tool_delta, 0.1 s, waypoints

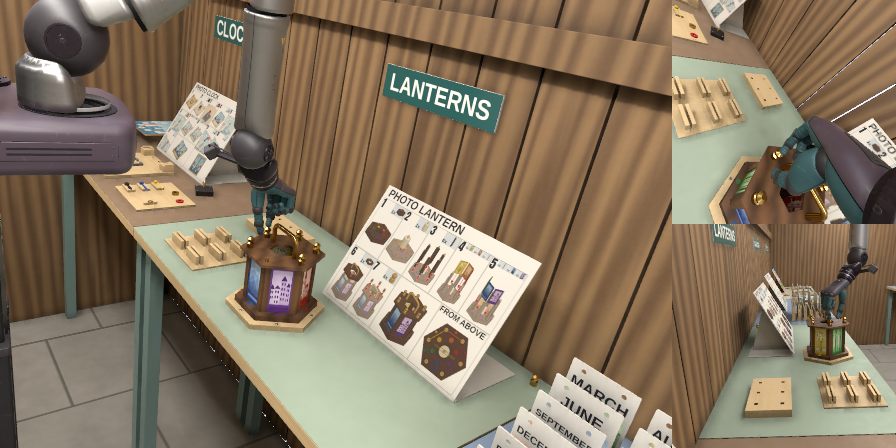R -80 470 1111, 2 100 7, 35 -7 93, 12, tips 15 27 124, 15 65 125, 6 43 74, -10 40 66, -21 39 60. Base. Camera 646, 6 37 93, 99 -16 0

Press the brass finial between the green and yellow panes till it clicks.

R500500496502499500501t500501500i500501500m500500500r500500500l501499500 B500501500
